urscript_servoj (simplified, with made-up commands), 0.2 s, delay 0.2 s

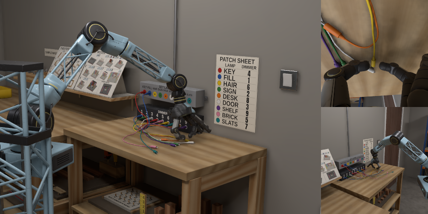R joints 4 47 -40 88 19 49 -15, 689 -432 20, -6 -24 -97, 87 -49 6, 23, tips 0 -24 158, 30 125 157, 0 22 160, -30 125 157. Torso joints 409. Base. Camera -1297 -1089 573, 91 37 -19, 38 -93 1
servoj([0.0691, 0.8181, -0.6927, 1.5388, 0.3286, 0.8615, -0.2542])
rq_move(217)
set_thumb([0.000, -0.024, 0.158])
set_index([0.030, 0.125, 0.157])
set_middle([0.000, 0.022, 0.160])
set_ring([-0.030, 0.125, 0.157])
set_torso([0.409])
set_base([0.000, 0.000, 0.0000])

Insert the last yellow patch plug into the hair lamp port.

servoj([0.0710, 0.8365, -0.6872, 1.5468, 0.3430, 0.8364, -0.2594])
set_thumb([0.000, -0.025, 0.158])
set_index([0.030, 0.124, 0.157])
set_ring([-0.030, 0.125, 0.156])
set_base([0.000, 0.000, 0.0002])
